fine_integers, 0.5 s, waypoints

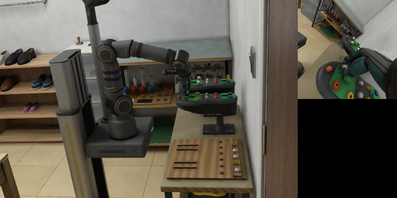R 370 55 192, 0 0 -100, 15 99 0, 13, tips 12 27 105, 20 52 106, 5 53 106. Base. Camera 515 -1448 790, -20 90 -38, 98 17 -11
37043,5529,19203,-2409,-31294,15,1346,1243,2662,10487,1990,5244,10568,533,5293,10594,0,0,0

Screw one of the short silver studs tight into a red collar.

37020,5551,19122,-9693,-29840,33,0,1374,3630,10230,1920,4647,10442,537,4750,10447,3,10,-3
